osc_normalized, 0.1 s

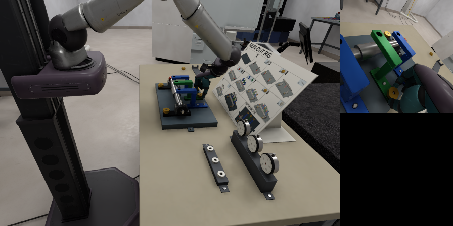R 574 19 912, 0 -1 -100, -34 94 0, 10, tips 14 30 125, 18 66 125, 7 44 77, -10 41 68, -21 39 62. Base. Camera 240 -740 1331, 20 81 -55, 98 -22 4

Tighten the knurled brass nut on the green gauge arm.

[0.000, 0.000, 0.000, 0.000, 0.000, 0.000, 1.00, -0.039, -0.121, 0.038, -0.020, 0.118, 0.030, 0.000, 0.000, 0.000, 0.000, 0.000, 0.000, 0.000, 0.000, 0.000, 0.000, 0.000, 0.000]
